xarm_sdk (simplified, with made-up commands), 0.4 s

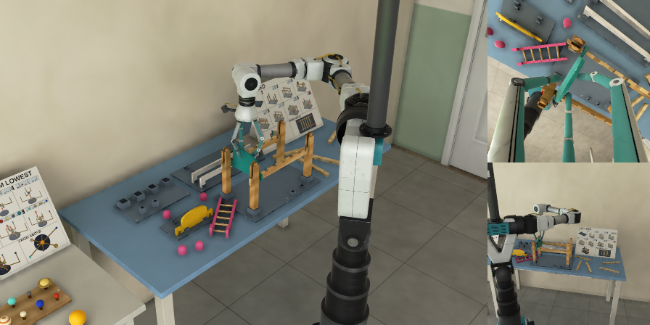R 443 -333 220, 3 3 -100, -48 -87 -4, 42, tips 0 -26 199, 24 13 200, -25 14 199. Base. Camera -20 1441 1296, 22 -83 -52, -97 -25 0
arm.set_servo_cartesian([442.7, -333.3, 219.8, -177.7, -0.4, -29.0])
arm.set_gripper_position(203)
arm.move_thumb(0.0, -25.6, 199.1)
arm.move_index(24.3, 13.3, 199.8)
arm.move_middle(-24.8, 13.8, 199.4)
base.move(0.0, 0.0, 0.0)

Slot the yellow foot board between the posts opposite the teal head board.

arm.set_servo_cartesian([453.3, -318.1, 252.4, -178.0, -0.7, -21.8])
arm.set_gripper_position(213)
arm.move_thumb(0.0, -28.0, 199.5)
arm.move_index(25.0, 13.8, 199.7)
arm.move_middle(-25.4, 14.4, 199.3)
base.move(0.1, 0.1, 0.0)
